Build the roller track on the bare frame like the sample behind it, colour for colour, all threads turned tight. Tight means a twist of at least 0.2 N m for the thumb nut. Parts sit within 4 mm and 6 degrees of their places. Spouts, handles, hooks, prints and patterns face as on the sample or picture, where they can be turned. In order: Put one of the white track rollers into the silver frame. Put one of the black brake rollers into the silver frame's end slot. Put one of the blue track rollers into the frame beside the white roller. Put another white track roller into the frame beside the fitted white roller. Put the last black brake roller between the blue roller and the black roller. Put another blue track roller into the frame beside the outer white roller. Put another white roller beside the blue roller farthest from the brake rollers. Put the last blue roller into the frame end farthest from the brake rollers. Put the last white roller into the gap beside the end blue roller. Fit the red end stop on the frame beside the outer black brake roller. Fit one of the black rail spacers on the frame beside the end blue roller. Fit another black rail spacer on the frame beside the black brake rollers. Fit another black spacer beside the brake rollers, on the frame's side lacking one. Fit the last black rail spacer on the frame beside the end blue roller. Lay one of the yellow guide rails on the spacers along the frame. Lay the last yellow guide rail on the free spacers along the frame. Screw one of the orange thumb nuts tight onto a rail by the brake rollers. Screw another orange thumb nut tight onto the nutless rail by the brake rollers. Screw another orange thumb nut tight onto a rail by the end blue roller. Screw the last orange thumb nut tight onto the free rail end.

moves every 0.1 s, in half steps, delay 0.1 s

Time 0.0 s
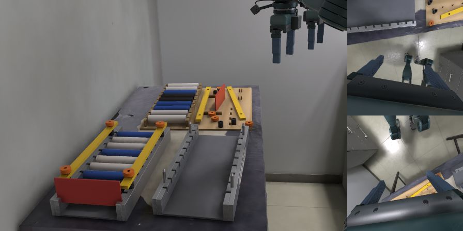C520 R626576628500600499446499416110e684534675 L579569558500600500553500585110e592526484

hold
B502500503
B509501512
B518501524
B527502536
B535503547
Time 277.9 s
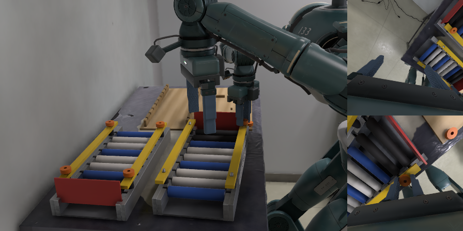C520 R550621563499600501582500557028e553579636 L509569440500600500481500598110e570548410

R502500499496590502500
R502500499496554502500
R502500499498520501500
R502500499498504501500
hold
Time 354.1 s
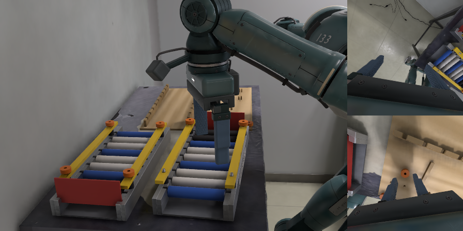C520 R532630624500600500463500593041e604565641 L511569409500600500481500598110e572548379

R500516500
hold
hold
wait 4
R502508499
R502516499500502500500
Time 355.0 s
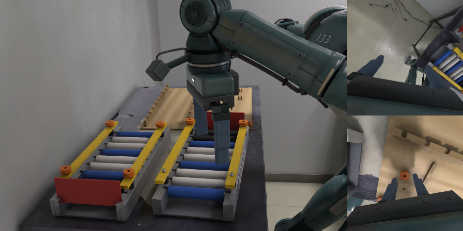C520 R532632624500600500464500593041e604565641 L511569409500600500481500598110e572548379

R504528498e500498500
R502536499
R500532500
R503524501
hold
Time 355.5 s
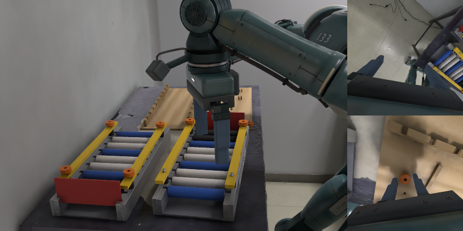C520 R533639624500600500464500593041e603566641 L511569409500600500481500598110e572548379

hold
hold
R500500500500502500482
hold
hold
hold
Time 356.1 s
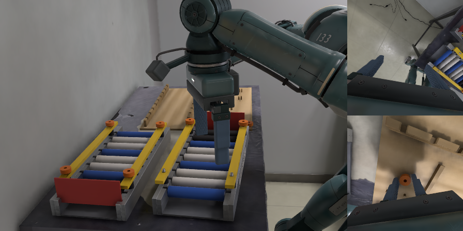C520 R533640624500600500465500594027e603566641 L511569409500600500481500598110e572548379

hold
hold
R499494498500500500495
R499482498
R499460498500498500500
R500434496
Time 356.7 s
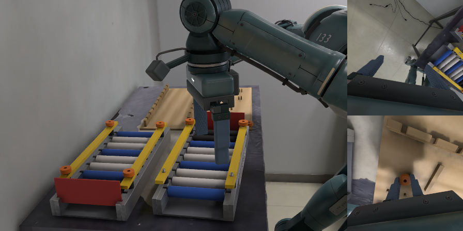C520 R533638624500600500465500594027e604565641 L511569409500600500481500598110e572548379

R500414487500496500500
R498402471500492500500
R497404452500486500500
R498414433500482500500
R497430415500476500500
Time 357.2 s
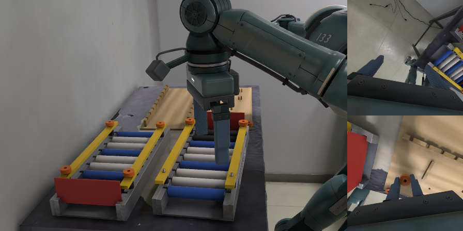C520 R533615616500600500458500591027e603561641 L511569409500600500481500598110e572548379

R498448403499472498500
R496466395499470498500e440490485
R497480390500470500500
R496490388500470500500
R497496386498468501500
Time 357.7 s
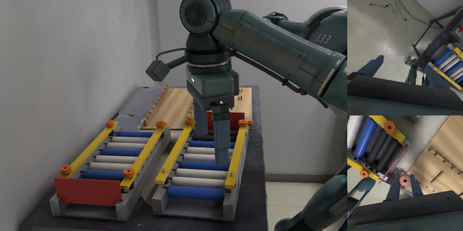C520 R532604590500600501436499577027e587560636 L511569409500600500481500598110e572548379

R496500386497468499500
R496500388500468500500
R498500387500468500500
R498500387498468501500
R496500388497468499500e424496430
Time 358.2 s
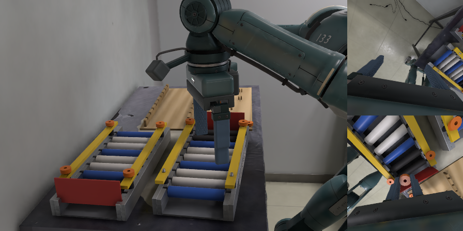C520 R531604560500600501416499555027e565561623 L511569409500600500481500598110e572548379

R496500388500468500500
R496500388500468500500
R496500388498468501500
R496500388498468501500
R498500387500470500500
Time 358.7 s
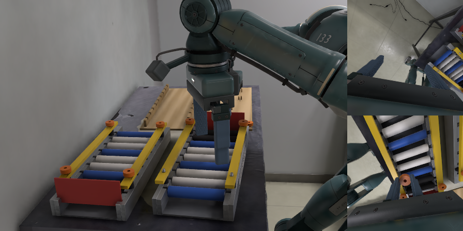C520 R530604531500600500404500529027e548560600 L511569409500600500481500598110e572548379

R498500387500468500500
R496502388498468501500
R496502388498468501500
R496504386498468501500
R497508393498470501500
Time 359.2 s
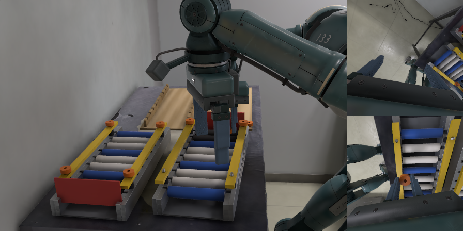C520 R530604501500600500400500500027e540559571 L511569409500600500481500598110e572548379

R496512404499474503500
R498516428499480503500
R499518460498488501500
R500516487
R499510498
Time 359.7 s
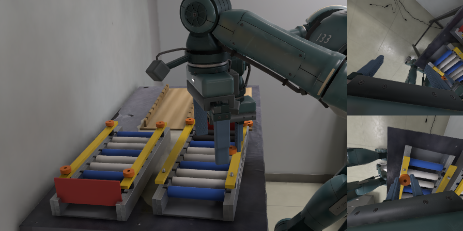C520 R529608482500600500402500482027e540560556 L511569409500600500481500598110e572548379

R500504500500500500500
hold
hold
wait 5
R500512500
R502526499
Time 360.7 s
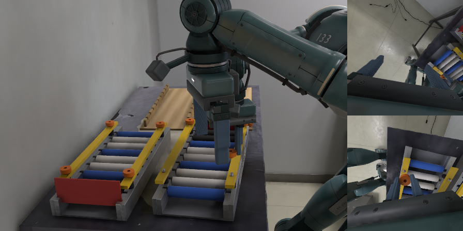C520 R529610482500600500402500482027e540560556 L511569409500600500481500598110e572548379

R503544501
R503554501501500497500
R503546501
R502530499500506500500
R500512500501532502500
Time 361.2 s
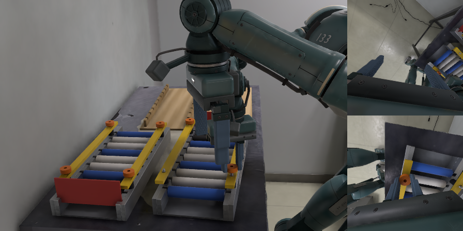C520 R530620482501600500401501483027e540566556 L511569409500600500481500598110e572548379

R500504500500564500500
R500504500500588500500
R500504500500600500500
R500504500500604500500
R500504500500606500500
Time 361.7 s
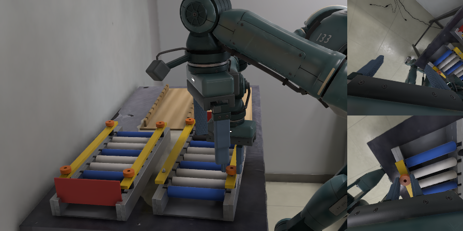C520 R530620482501600500416501555027e540567556 L511569409500600500481500598110e572548379

R500504500501606502500
R500504500501606502500
R500504500500606500500e503518501
R500504500501606502500
R500504500501604502500
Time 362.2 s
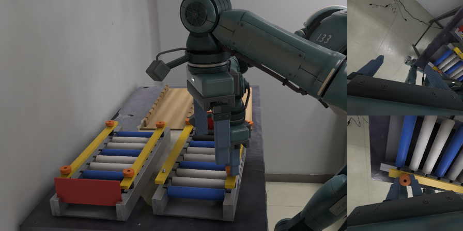C520 R530620482501600500495500600027e541570556 L511569409500600500481500598110e572548379

R502504499500604500500
R502504499500606500500
R502504499502606499500
R502504499502606499500
R502504499500604500500
